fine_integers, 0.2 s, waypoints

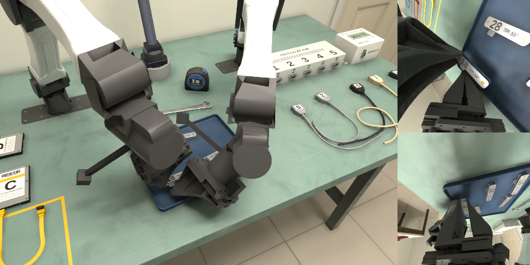R 446 -132 899, -2 42 -91, -100 -4 1, 14. L 467 -107 883, 5 -72 -69, -25 66 -71, 0. Camera 774 -198 1363, -64 30 -71, 41 91 1
44564,-13176,89920,-20193,19525,4569,1376,46683,-10715,88306,3809,-28140,12154,0

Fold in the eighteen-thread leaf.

44321,-13014,89927,-20233,19517,4689,375,46420,-10541,88310,3834,-28167,12168,0
